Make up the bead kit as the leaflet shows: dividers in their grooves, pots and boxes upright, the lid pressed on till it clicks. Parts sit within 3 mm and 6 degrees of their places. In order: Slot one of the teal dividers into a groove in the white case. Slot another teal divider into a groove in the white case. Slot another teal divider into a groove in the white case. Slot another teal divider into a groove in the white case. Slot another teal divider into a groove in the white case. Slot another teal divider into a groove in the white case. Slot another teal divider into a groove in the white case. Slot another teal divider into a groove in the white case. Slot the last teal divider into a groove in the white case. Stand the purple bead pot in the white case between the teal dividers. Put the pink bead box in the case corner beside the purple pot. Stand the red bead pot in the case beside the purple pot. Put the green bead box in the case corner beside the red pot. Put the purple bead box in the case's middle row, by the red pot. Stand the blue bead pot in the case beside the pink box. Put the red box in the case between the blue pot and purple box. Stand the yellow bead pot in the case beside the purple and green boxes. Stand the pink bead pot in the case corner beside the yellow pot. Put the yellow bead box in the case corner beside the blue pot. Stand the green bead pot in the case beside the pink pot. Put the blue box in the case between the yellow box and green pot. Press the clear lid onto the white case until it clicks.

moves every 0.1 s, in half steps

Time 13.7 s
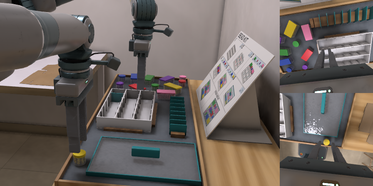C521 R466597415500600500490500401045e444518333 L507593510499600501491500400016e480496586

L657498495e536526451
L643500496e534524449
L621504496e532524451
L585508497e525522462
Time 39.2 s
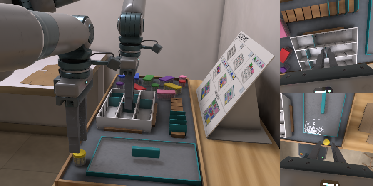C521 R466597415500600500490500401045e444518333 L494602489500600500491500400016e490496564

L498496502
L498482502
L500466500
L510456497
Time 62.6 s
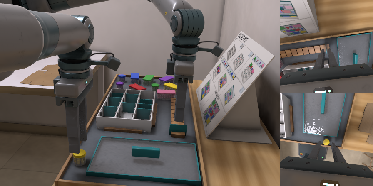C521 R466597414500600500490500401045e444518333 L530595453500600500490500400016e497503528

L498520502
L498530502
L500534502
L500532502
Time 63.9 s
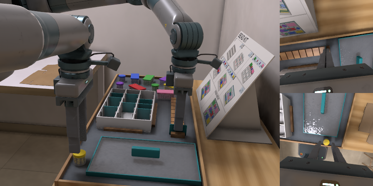C521 R466597414500600500490500401045e444518333 L531603453500600500490500400001e498508527

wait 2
L498498502
L498496502
L498486502
L498472502
L498452502
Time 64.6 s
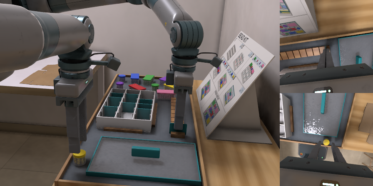C521 R466597414500600500490500401045e444518333 L531602453500600500490500400001e497507527

L494436503
L479434510e491458515
L456444518e488452527
L421462534
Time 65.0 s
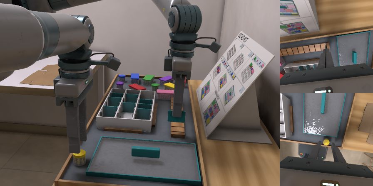C521 R466597414500600500490500401045e444518333 L529593454500600500490500400001e496500530

L392476545
L369488553
L363494555e483460561
L371502551e484466549
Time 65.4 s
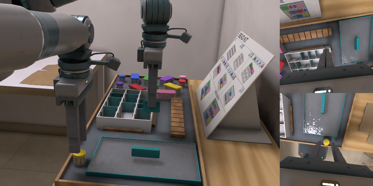C521 R466597414500600500490501401045e444518333 L508589462501600500490500400001e493492541

L390506545500500502500
L421512532
L450514520
L475512510
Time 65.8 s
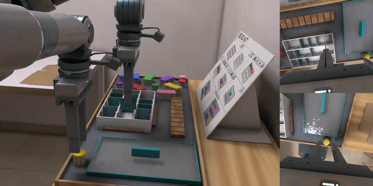C521 R466597414500600500490500401045e444518333 L493590468501600500490500400001e491488546

hold
hold
hold
hold
L498502502
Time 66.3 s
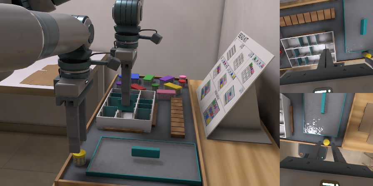C521 R466597414500600500490500401045e444518333 L492591468500600500490500400001e491489546

L498506504
L498510504
L498516502
L498522502
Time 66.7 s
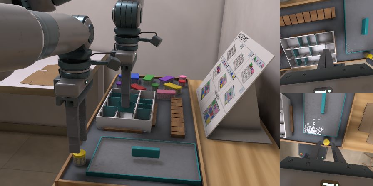C521 R466597414500600500490500401045e444518333 L492593469500600500490500400001e492490546

L498526502
L498532502
L498532502
L498530500e507516491
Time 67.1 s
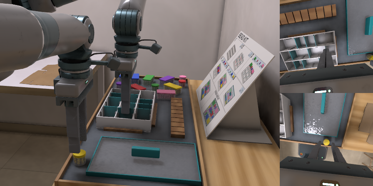C521 R466597414500600500490500401045e444518333 L492599469500600500490500400001e493493545

L498524502
L500518502
L500512502500500500515
hold
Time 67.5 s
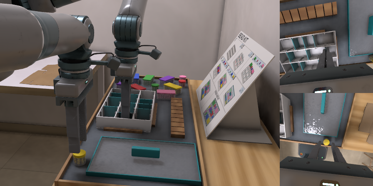C521 R466597414500600500490500401045e444518333 L492602469500600500490500400003e494495544

hold
hold
L498496500
L498482502
L498468504
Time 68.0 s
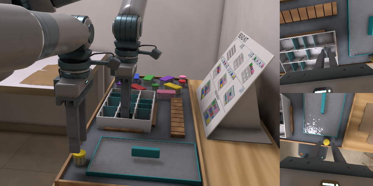C521 R466597414500600500490500401045e444518333 L492601469500600500490500400016e494495544

L497456512
L494456528500498500529
L491464561500492500500
L488474597500486500500e474480596
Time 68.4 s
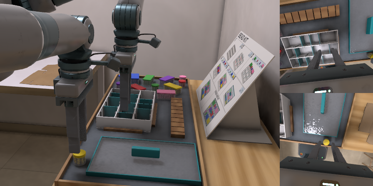C521 R466597414500600501490501401045e444518333 L491594474500600500493500400045e491491549

L485486629500476500500e464484623
L482492647500470500500e452490638
L481496655500466500500e443502648
L481498657500466500500e433516655
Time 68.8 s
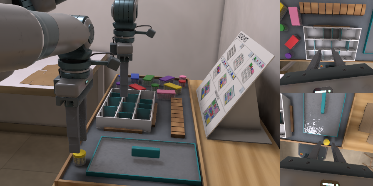C521 R466597415500600500490501401045e444518333 L489593499500600499510499400045e484488572

L481500657502466500500e426546664
L479500657502466500500e414562665
L479500657502466500500e400580664
L481500657502466500500
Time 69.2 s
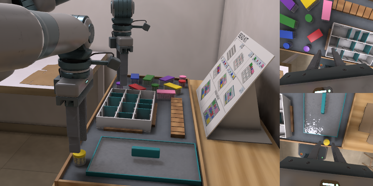C521 R466597415500600500490500401045e444518333 L486593522501600499527499404045e469497601

L482504643502472502500
L486508623502478500500e399572600
L489516587e430562564
L492520553
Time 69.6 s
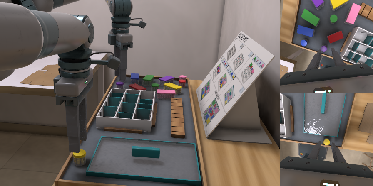C521 R466597415500600500490500401045e444518333 L483595545500600499541499409045e450510621

L496516526
hold
L500500502502500500500
hold
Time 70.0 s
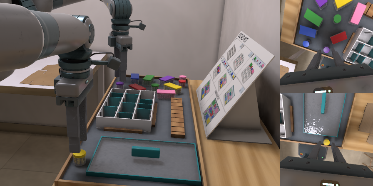C521 R466597415500600500490500401045e444518333 L483597547500600500541500409045e448513623

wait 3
L498498498
L498498496
hold
hold
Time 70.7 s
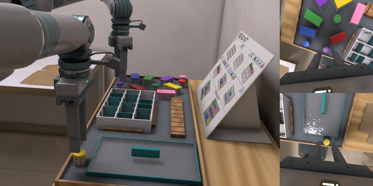C521 R466597415500600500490500401045e444518333 L483597547500600500541500409045e448512623

hold
L496512500
L496526500
L496536500
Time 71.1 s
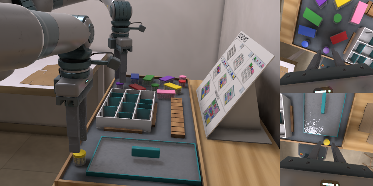C521 R466597415500600500490500401045e444518333 L483600547500600500541500409045e449513623

L496532500
L498520500
L498508500500500500460
L498502498500500500460
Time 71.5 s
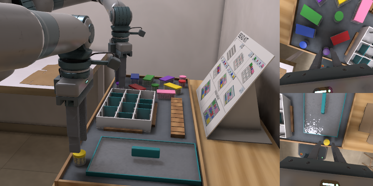C521 R466597415500600500490500401045e444518333 L483603547500600500541500409029e450515622

L498498498500500500466
hold
L498498500
hold
L498496500
L498488500
L498474500
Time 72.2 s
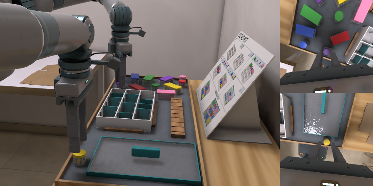C521 R466597415500600500490500401045e444518333 L483603547500600500541500409029e450515622

L498454498
L501438492e498472498
L508434473e522462478
L519442445e550450456
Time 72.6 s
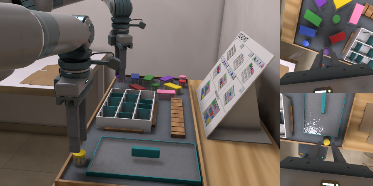C521 R466597415500600500490500401045e444518333 L483594546500600500541500409029e449511622

L532458410e585446425
L542474383e607446397
L547486365e614454379
L548494358e611464371
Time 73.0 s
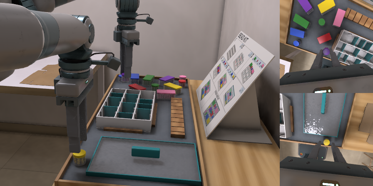C521 R466597415500600500490500401045e444518333 L490589528499600501541501409029e465502607

L548498358e601476368
L548498358e592484363
L548500358e582492364
L550500360e570494365
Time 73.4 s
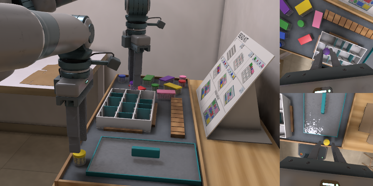C521 R466597415500600500490500401045e444518333 L498589504499600501541501409029e482498583

L545502375e556500378
L537504395e543504397
L526508426
L516512455
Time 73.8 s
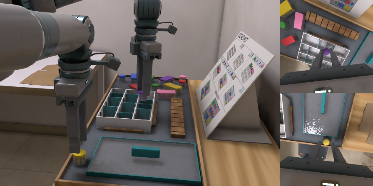C521 R466597414500600500490500401045e444518333 L505590485499600501541501409029e490497564

L508510479
hold
hold
hold
hold
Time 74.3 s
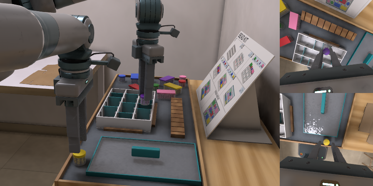C521 R466597415500600500490500401045e444518333 L507591482500600500541500409029e491498562

L498498502
L498498504
hold
L498498504
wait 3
